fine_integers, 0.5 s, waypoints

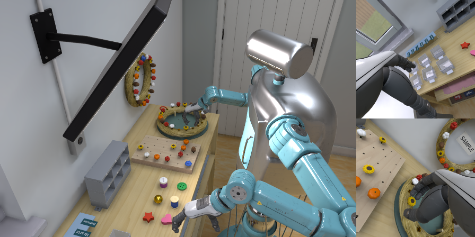R 366 -353 96, 0 0 -100, 94 -35 0, 33, tips 15 23 124, 24 70 125, 7 71 125. L 323 441 273, 0 0 -100, -100 0 0, 96, tips 15 12 123, 21 -106 124, 4 -106 125. Base. Camera 333 990 1026, 6 -83 -56, -100 -7 -1
36564,-35310,9556,25801,17821,0,3273,1510,2275,12421,2385,7003,12518,683,7094,12538,32255,44083,27290,-22208,22211,11,9600,1514,1197,12310,2121,-10565,12424,410,-10619,12530,0,0,0

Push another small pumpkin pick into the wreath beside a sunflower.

39050,-27980,4947,25237,18711,59,3309,1528,2168,12425,2382,7010,12516,677,7117,12448,32276,44099,27245,-22203,22221,-6,9600,1513,1197,12310,2121,-10565,12424,410,-10619,12530,55,29,5
